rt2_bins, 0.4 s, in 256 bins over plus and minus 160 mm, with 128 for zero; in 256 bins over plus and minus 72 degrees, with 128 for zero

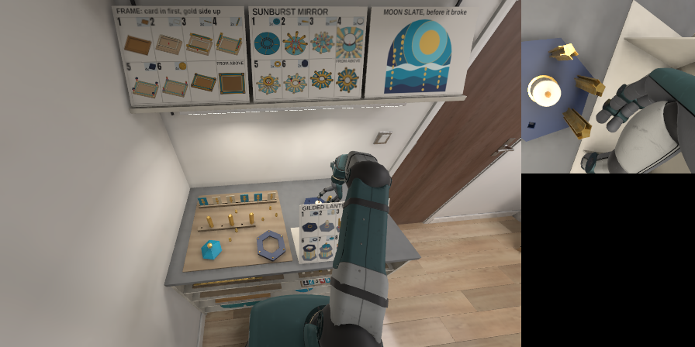R 606 -152 982, -1 64 -77, -37 -72 -59, 36, tips 15 22 124, 24 72 125, 7 73 125. Base. Camera 23 173 1706, 74 1 -68, 1 -100 0

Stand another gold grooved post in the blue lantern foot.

0 121 181 134 141 122 193 160 128 128 128 128 128 128 128 128 128 128 128 128
